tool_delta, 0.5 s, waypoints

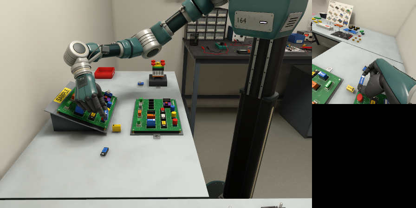R -168 366 689, 42 91 2, 6 0 -100, 14, tips 15 26 124, 15 65 125, 7 45 63, -10 43 56, -22 42 51. Base. Camera 456, 0 44 90, 100 -1 0

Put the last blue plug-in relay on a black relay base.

R568457531535500424486t501514497i502486496m500500500r500500500l500500500 B500500500
